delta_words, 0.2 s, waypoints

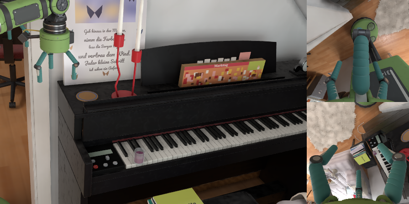R -240 504 1018, 0 100 0, -43 0 90, 102. L -477 546 1335, 0 100 0, 43 0 -90, 102. Camera 1667, 6 48 88, 99 -12 0

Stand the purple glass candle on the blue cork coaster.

R down 7 L down 7 tipaway 0
